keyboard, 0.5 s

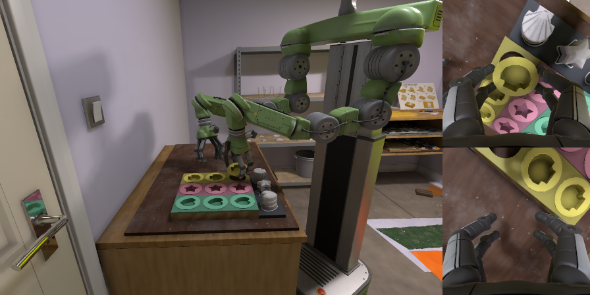R -57 373 934, 13 96 -25, -78 -5 -62, 64, tips 19 -40 146, 18 40 146, -18 40 147, -18 -40 146. L 55 361 796, 3 97 23, 52 18 -83, 69, tips 18 42 147, 18 -44 147, -18 -44 147, -18 43 147. Base. Camera 456, -1 33 95, 100 3 0

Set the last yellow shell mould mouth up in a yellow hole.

R> a12 r20 w41 i12 q5 j7 L> d1 f6 w20 k11 e2 j2 x15
